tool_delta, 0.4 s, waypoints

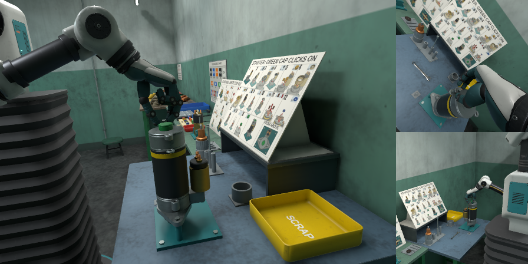R -90 107 557, 8 100 -3, 86 -5 50, 17, tips 15 31 124, 23 64 125, 7 63 125, -10 41 61, -22 39 56. Base. Camera 361, -2 25 97, 100 7 0

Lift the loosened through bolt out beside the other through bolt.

R500502500499500592499t500499500i500498500m500500500r500500503l500500503 B500500500
